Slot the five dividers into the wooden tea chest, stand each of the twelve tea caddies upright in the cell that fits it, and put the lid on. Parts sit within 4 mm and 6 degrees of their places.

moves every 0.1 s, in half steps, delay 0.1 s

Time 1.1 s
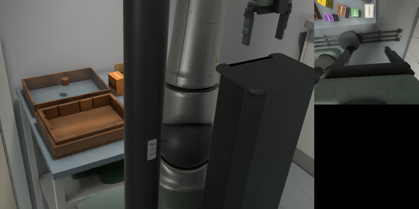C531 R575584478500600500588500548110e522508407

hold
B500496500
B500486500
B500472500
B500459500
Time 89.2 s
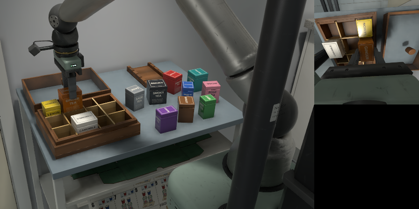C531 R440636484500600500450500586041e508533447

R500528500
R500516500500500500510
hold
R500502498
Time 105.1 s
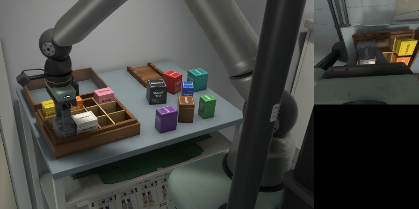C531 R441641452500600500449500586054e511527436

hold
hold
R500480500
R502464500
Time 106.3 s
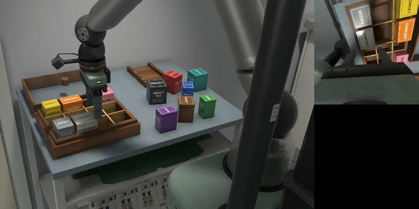C531 R466634464499600500463499593068e531516435

R597500548498516498500
R595500548498516500500
R597502548500514498500
R597504546500514498500
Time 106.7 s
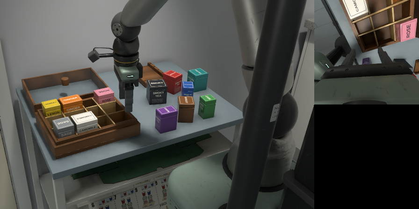C531 R488634475499600500474500597068e541512435

R595504546500516500500
R595504548500516500500
R595504548500516498500
R593506548500514498500
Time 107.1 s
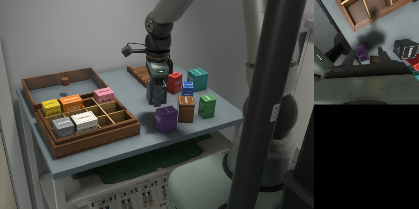C531 R509635485499600500486500599068e549511436

R584508542502514498500
R569510533502516498500
R548510525500512500500
R534512516500508500500
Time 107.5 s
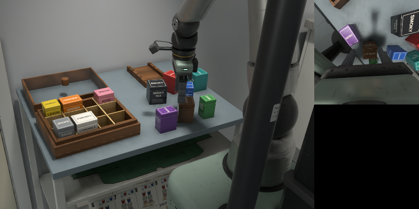C531 R526637493500600500497500600068e552511439

R517508507
R504504501500502498500
hold
R500500502
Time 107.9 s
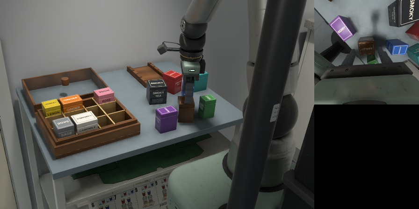C531 R529638495500600500500500600068e552511440

R500502500
R500516500500498500500e486504510
R500530500
R500530500500498500500
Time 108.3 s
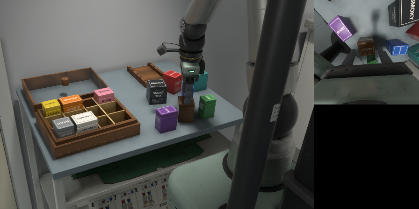C531 R529640495500600500499500600068e549512442

R500522500
R500514500
hold
R500502500
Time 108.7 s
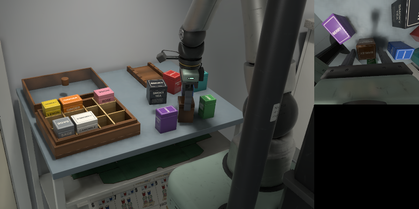C531 R529645495500600500499500600068e548513445

R500500500500498500474
hold
hold
hold
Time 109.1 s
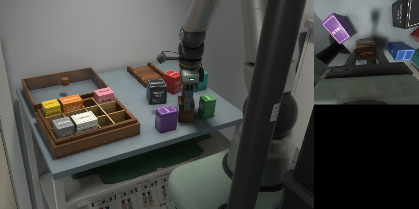C531 R529645495500600500498500600053e548513445

hold
hold
R500478500
R500452500
R500424500
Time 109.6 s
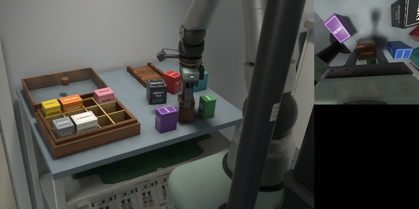C531 R529640495500600500498500600053e550511441

R498410500500502500500
R489424496500510500500
R477446492498518500500
R462466485498524500500
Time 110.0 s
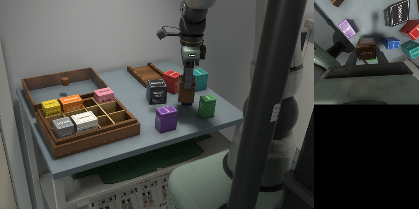C531 R526624494500600500505500600053e557508430

R449476476500530500500
R442484475500534500500
R438486474500534500500
R436490472500534502500
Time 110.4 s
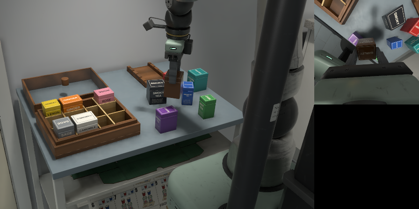C531 R514619489501600500529499596053e556508428

R436492472500534502500
R436494472500534500500
R436496472500534500500
R436496472500534502500
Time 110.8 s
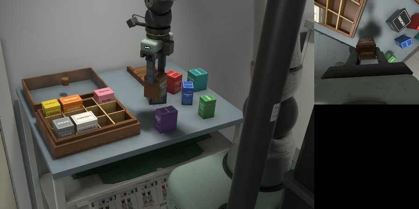C531 R500618482500600501553499585053e552508428

R436498472500534502500
R436500472500534500500
R438502472500534500500
R446504476500532500500
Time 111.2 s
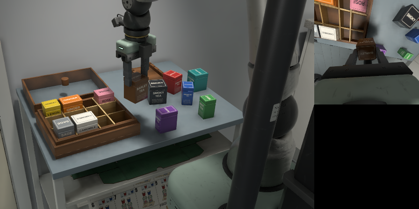C531 R486618476501600500573499568053e546510430

R453508481500532502500
R466518488500528502500
R479526492500520500500
R491540494
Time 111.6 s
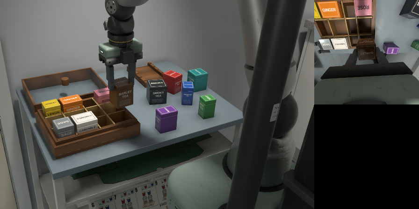C531 R478622473500600500586500552053e540512432

R496548497
R500532500
hold
hold
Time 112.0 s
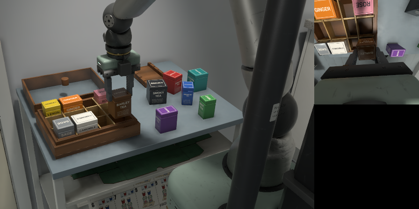C531 R478629473500600500586500551053e536513434

hold
R500510500500502500500
R500522500
R500530500
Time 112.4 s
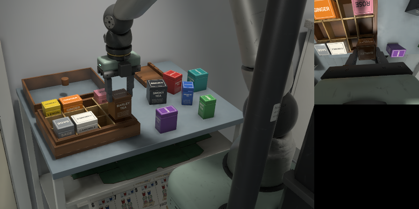C531 R478631473500600500586500551053e535514435

R500534500500500502500
R500540500
R500540500
R500528500
